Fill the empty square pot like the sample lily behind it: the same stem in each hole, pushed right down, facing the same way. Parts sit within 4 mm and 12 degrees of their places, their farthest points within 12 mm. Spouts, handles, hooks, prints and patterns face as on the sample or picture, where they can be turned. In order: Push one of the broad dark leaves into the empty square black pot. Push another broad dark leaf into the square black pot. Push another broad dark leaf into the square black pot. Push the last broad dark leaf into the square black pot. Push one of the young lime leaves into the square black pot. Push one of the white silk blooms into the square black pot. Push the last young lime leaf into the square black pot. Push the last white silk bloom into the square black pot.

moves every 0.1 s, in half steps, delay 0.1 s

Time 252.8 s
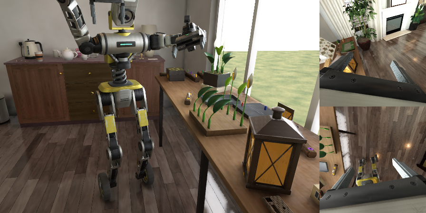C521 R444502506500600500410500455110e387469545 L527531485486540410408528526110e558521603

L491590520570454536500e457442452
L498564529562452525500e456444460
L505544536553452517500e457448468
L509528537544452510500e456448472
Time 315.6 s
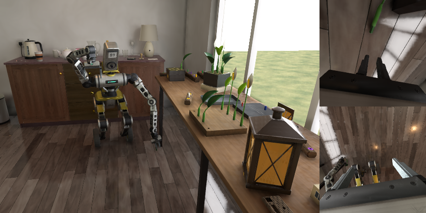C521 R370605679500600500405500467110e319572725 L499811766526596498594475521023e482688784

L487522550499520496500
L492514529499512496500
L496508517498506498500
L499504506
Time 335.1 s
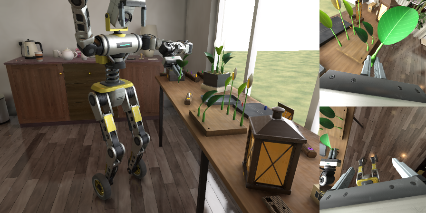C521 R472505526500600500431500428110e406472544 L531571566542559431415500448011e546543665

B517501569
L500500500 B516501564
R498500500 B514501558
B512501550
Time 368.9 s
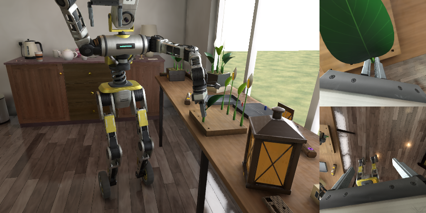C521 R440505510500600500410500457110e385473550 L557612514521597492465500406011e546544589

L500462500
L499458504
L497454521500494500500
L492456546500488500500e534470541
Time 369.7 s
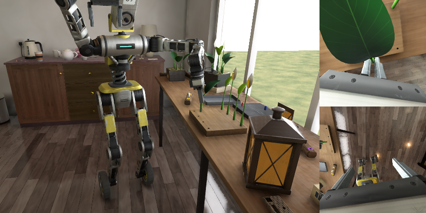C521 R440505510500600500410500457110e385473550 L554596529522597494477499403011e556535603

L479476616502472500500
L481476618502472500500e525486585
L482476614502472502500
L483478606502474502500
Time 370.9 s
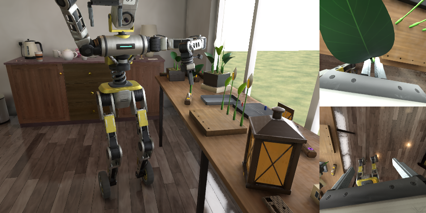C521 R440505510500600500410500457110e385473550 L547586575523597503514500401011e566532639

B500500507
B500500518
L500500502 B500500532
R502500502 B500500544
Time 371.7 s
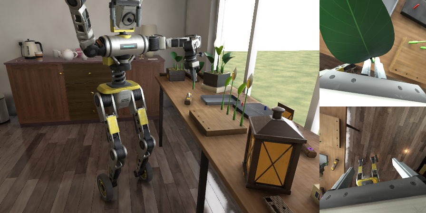C521 R465505513500600500420500440110e400473542 L555586599522597508534500406011e561532662

B500500576
B500500576
B500500573
B500500567
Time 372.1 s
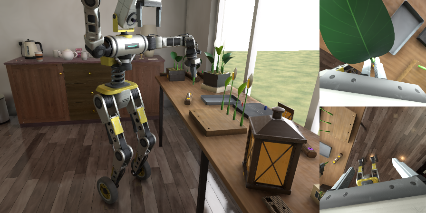C521 R489505523500600500436500423110e420473536 L558586627519597512555500416011e550532690

B500500559
B500500550
B500500538
L500500498 B500500526
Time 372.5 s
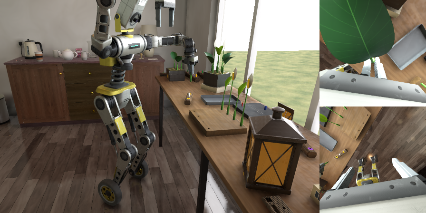C521 R506505534500600500450500413110e437473535 L556586648517597515568500427011e537532709

R498500498 B500500513
R497500496 L502500498
hold
L500500498
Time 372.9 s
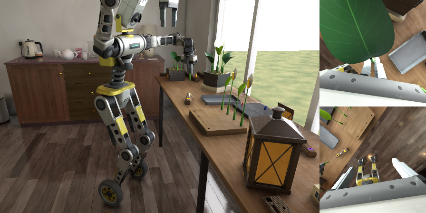C521 R509505536500600500453500412110e441473535 L556586652516597516571500429011e533532714

hold
hold
L498500512500494500500
L496500529498488500500
L494500553496476501500
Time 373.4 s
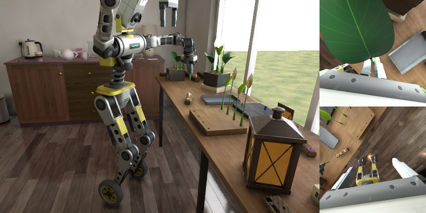C521 R509505536500600500453500412110e441473535 L555586652516597516572500430011e532532714

L491502576496466501500
L487502593496458503500
L484500601494454503500
L480496602492452501500
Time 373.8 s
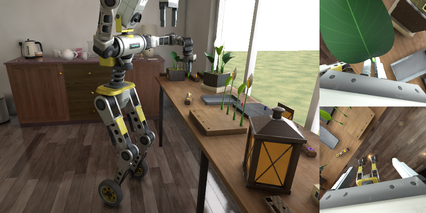C521 R509505536500600500453500412110e441473535 L554586667512598516586498449011e522534726

L476496600492450499500
L474496597492450499500
L471494593492450499500
L466492588492450497500e399518531
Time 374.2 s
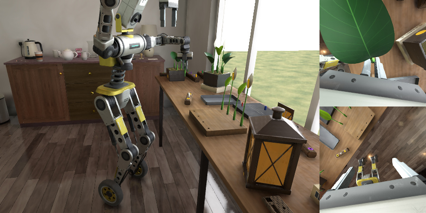C521 R509505536500600500453500412110e441473535 L549586689506599513599496483011e501535739

L460490587491450495500e396522523
L456488583493450497500e403522514
L451486582496448499500e406510508
L447486578500448498500e411490501
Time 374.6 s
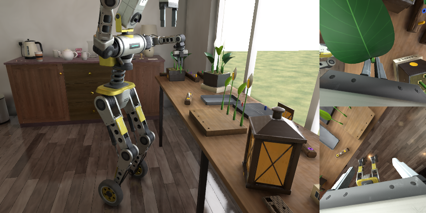C521 R509505536500600500453500412110e441473535 L540584708505600508598494521011e479539744

L443488579502448502500e411470499
L443488581505448503500e424466495
L448488586505448505500
L457492593505450509500
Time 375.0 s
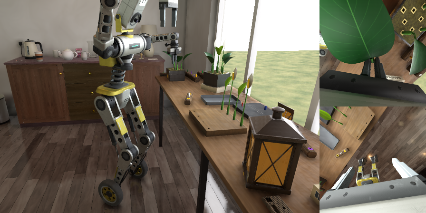C521 R509505536500600500453500412110e441473535 L529581725501600510582494557011e461535744

L466498600506452513500e477460493
L481502606506456513500e502456498
L494506610504460514500e521474503
L506510608502466512500e542492508
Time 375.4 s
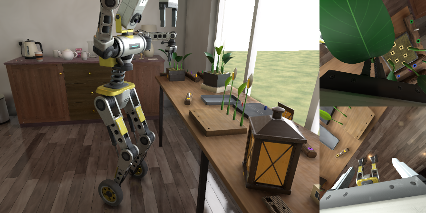C521 R509505536500600500453500412110e441474535 L521580747489599512557497582011e455528742

L513516601504472512500e556502510
L515522577503480510500
L511526549503488506500
L507524521
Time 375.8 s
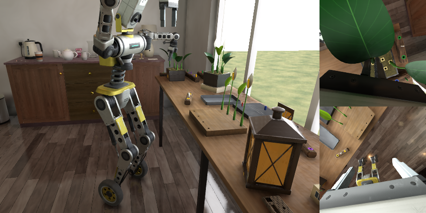C521 R509505536500600500453500412110e441473535 L523583767478597509537500593011e465528744

L505518505500500500500
L502510500
hold
hold
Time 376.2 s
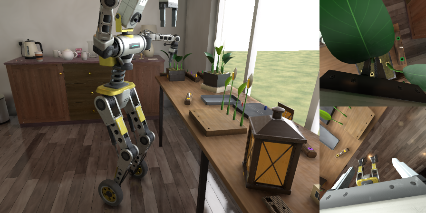C521 R509505536500600500453500412110e441473535 L524587770477597509535500594011e468528744

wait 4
L500502498
L502506498
L502508498
L502508500
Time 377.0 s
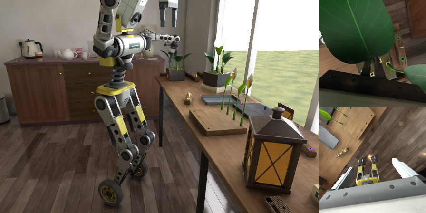C521 R509505536500600500453500412110e441473535 L524588770477597509536500593011e468529744

L500510500
L498510500500498500500
L500510500
L500510500
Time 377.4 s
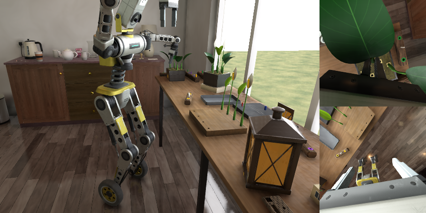C521 R509505536500600500453500412110e441473535 L524590770477597509535500594011e468529744

L500512500
L500512500
L500512500
L500514500
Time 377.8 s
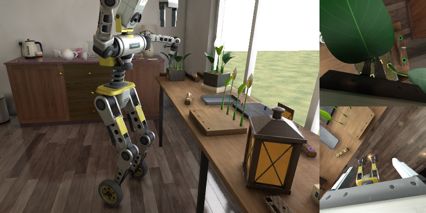C521 R509505536500600500453500412110e441473535 L524591770477597509535500594011e468529744

L500514500
L500514500
L500514500
L500514500
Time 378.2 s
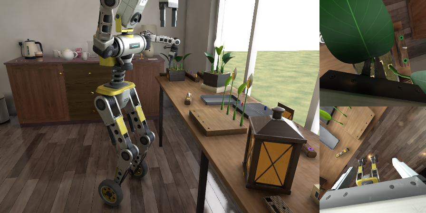C521 R509505536500600500453500412110e441473535 L524594770477597509535500594011e468530744

L500512500
L500512500500500498500
L500514500
hold
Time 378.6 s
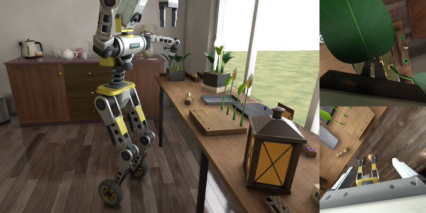C521 R509505535500600500453500412110e441473535 L524595770478597509535499594011e468530744

hold
L502506500
L500502500498500500515
L500500500
hold
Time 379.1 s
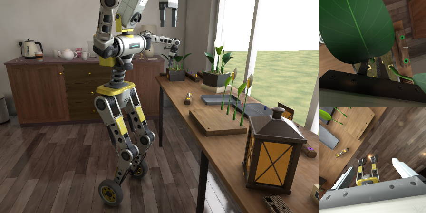C521 R509505536500600500453500412110e441473535 L524595770477597508535500594026e468530744

L500498500500500500500
hold
hold
hold
L504490497500502498500
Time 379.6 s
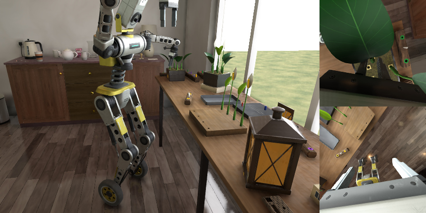C521 R509505536500600500453500412110e441473535 L524595770477597508535500594026e468530744

L509478495499502496500
L513468494499502494500
L517462491499504494500
L524446484498508488500
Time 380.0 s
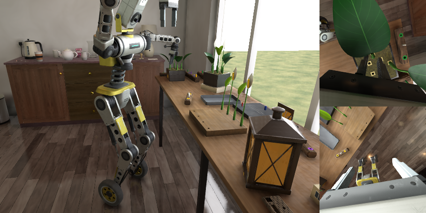C521 R509505536500600500453500412110e441473535 L526589769481598508536499593026e468529744

L533430477497512482500
L535416465497520476500e482506499
L535410448496530472500e475508498
L522416430494540475500e473490496
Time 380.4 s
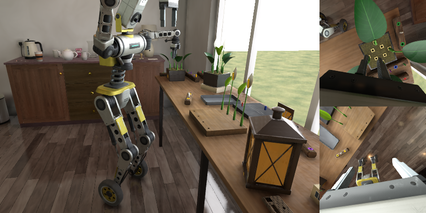C521 R509505536500600500453500412110e441473535 L533574763496600508547495588026e466529744

L508430416496548484500e473476494
L495450408499552496500e481478495
L484472405501554504500e489472494
L481494408503556510500e493476495
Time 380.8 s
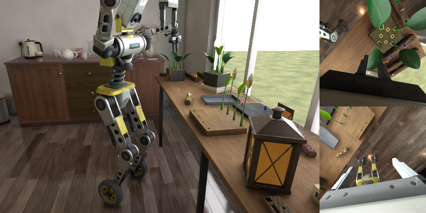C521 R509505536500600500453500412110e441473535 L534560745508600505574491566026e460525743

L480516416508556513500
L485542436510556515500
L493562454512554514500
L502584475516552512500
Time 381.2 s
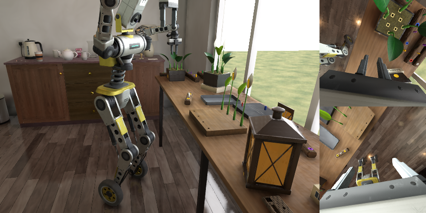C521 R509505536500600500453500412110e441473535 L530565729501599510595496530026e460522742

L511600492520548509500
L517610504525538506500e539500504
L519608505529530502500e549504505
L514588500526522500500e553506502
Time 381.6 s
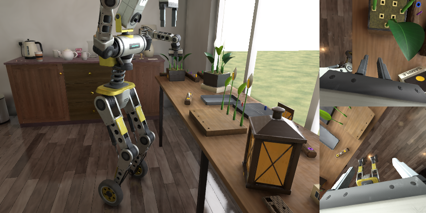C521 R509505536500600500453500412110e441473535 L533587727501596527600500498026e467522743

L507562495522514499500
L503536493516506498500
L499518496510502497500
L500508498
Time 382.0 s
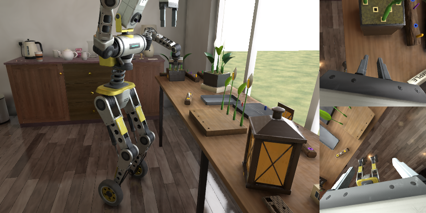C521 R509505536500600500453500412110e441473535 L534599726504591540599500489026e477523743

L500502500
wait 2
B500500498
B500500491
B500500481
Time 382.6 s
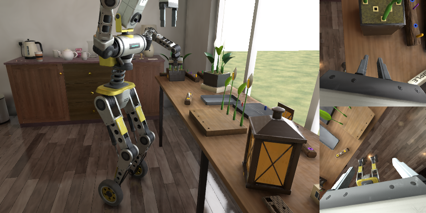C521 R509505536500600500453500412110e441473535 L534600726505591541599500488026e478523743

B500500470
R498500498 L502500498500502500500 B500500461
B500500452
B500500445
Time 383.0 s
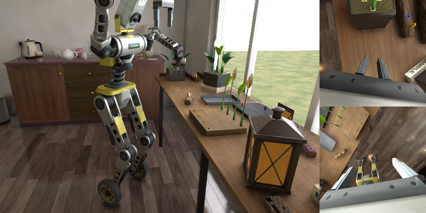C521 R501505530500600500446500416110e433473535 L542600718509591540598500480026e487523739

B500500437
R500500498 B500500431
B500500426
L500500498 B500500423
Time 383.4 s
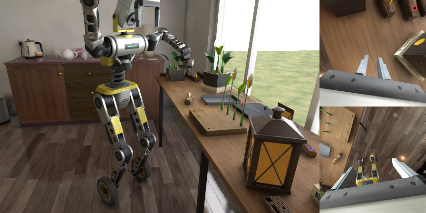C521 R482505519500600500431500427110e416473537 L557600696516591538592500462026e507523728

B500500420
B500500419
B500500419
B500500421
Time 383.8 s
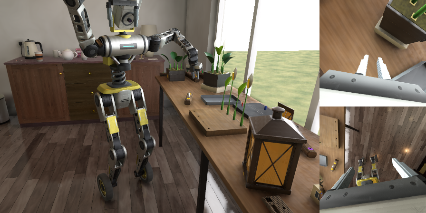C521 R455505511500600500416500446110e395473544 L570600666524591533581500441026e529523708

B500500423
B500500427
B500500432
B500500439
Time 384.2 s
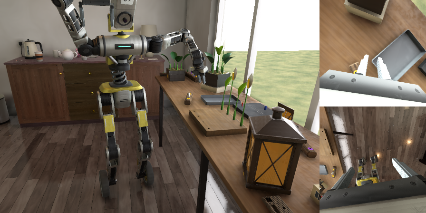C521 R428505510500600500406500467110e377473555 L576600633532591527565500424026e545523684

B500500446
L502500502 B500500454
B500500463
R502500502 L500500502 B500500473
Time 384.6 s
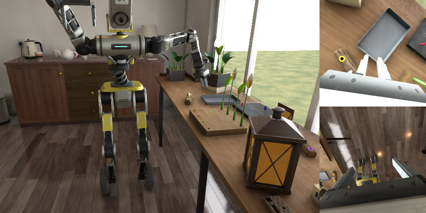C521 R409505513500600500402500483110e366473566 L575600610536591521552500414026e553523665

B500500483
R504500499 L500500502 B500500492
hold
hold
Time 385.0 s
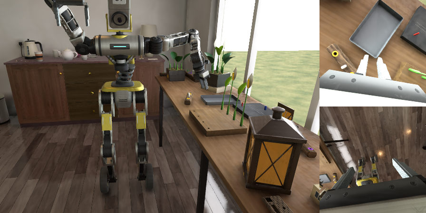C521 R403505515500600500401500489110e363473570 L574600602537591519547500411026e555523659

hold
R498500500
hold
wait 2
L506500487498502502494
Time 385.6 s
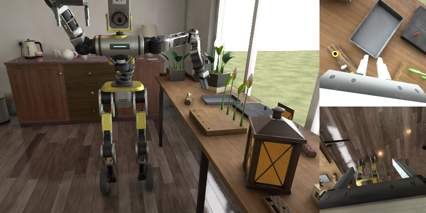C521 R403505514500600500401500488110e363473570 L574600602537591519547500411026e555523659

L510502468498504502500
L511500436497508505500
L511498409497512505500
L504498388495516505500
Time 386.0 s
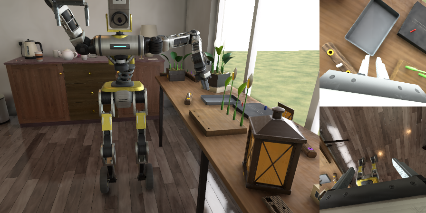C521 R403505515500600500401500488110e363473570 L575600595536592517544499410020e558525654

L494496378496516503500
L488494374496516501500
L486494375498516500500
L490494374500516498500
